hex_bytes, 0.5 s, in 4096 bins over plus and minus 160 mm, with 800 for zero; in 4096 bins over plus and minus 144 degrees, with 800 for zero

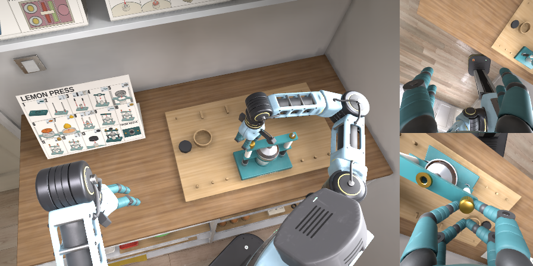R 171 959 468, 0 100 0, -71 0 -70, 18, tips 18 -16 130, 19 18 131, -19 4 127, -19 -5 127. L -201 660 138, 0 100 0, 72 0 69, 112, tips 19 66 131, 19 -66 131, -19 -66 131, -19 66 131. Base. Camera 2047, 0 89 46, 100 0 0

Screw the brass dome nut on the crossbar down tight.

80B7CF8028038058A6F8D800800800800800800800800800800800800800800800800800800000800800800800800800800800800800800800800800800
